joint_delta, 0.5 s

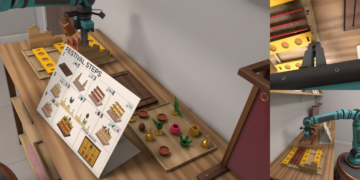R joints -42 13 89 0 78 -159, 601 491 911, 0 0 -100, 36 -93 0, 5. Base. Camera 520 -745 1543, 23 78 -59, 97 -21 10

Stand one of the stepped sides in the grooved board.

R552494438505564746495 B500500500
